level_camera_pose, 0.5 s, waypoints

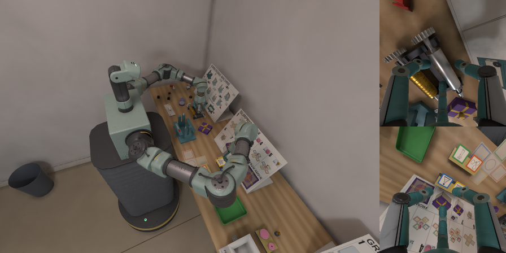R 260 788 468, 0 100 0, -39 0 92, 44, tips 0 -30 146, 26 15 147, -26 15 147. L 119 973 1061, 0 100 0, 92 0 39, 55, tips 0 36 147, 31 -18 147, -30 -18 147. Base. Camera 1008, 3 75 66, 100 -4 0
R565697367500600500461500592044t500500500i500500500m500500500 L530743515500600500592500539055t500500500i500500500m500500500 B500500500

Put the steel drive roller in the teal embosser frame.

Rt500501500 L530744515500600500592500539032t500484501i491505500m509505500
